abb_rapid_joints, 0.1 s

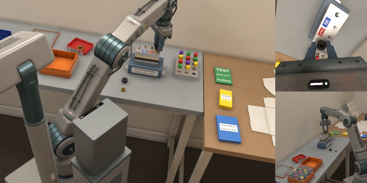R joints 102 29 25 61 -12 93 -147, 81 -554 150, -1 1 -100, 92 -40 -1, 29. Torso joints 306. Base. Camera -530 354 931, 43 -56 -70, -73 -67 9
MoveAbsJ [101.9,28.6,24.5,61.5,-11.8,92.6,-146.8], vmax, fine, tool0;
g_MoveTo 28.9;
Set_torso [306.0];
Set_base [0.0,0.0,0.0];

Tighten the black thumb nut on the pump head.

MoveAbsJ [99.6,28.2,19.9,61.4,-9.3,92.4,-126.5], vmax, fine, tool0;
g_MoveTo 14.9;
